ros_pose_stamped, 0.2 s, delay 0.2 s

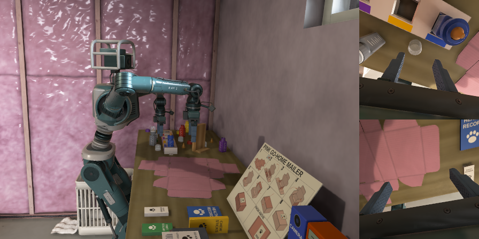R 434 -415 1081, 0 0 -100, 0 -100 0, 110. L 290 165 938, 0 -1 -100, 23 -97 1, 54. Base. Camera 283 -1680 1424, 7 98 -21, 100 -6 4
right_pose: {position: {x: 0.4335, y: -0.4155, z: 1.0813}, orientation: {x: -1.000, y: 0.000, z: 0.000, w: 0.000}}
right_gripper: {position: 0.1100}
left_pose: {position: {x: 0.2900, y: 0.1646, z: 0.9376}, orientation: {x: 0.993, y: 0.118, z: 0.002, w: 0.003}}
left_gripper: {position: 0.0542}
base: {forward: 0.0000, left: 0.0000, turn_left: 0.000}

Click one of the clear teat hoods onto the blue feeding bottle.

right_pose: {position: {x: 0.4337, y: -0.4155, z: 1.0811}, orientation: {x: -1.000, y: 0.000, z: 0.000, w: 0.000}}
left_pose: {position: {x: 0.2784, y: 0.1692, z: 0.8850}, orientation: {x: 0.988, y: 0.151, z: 0.001, w: 0.004}}
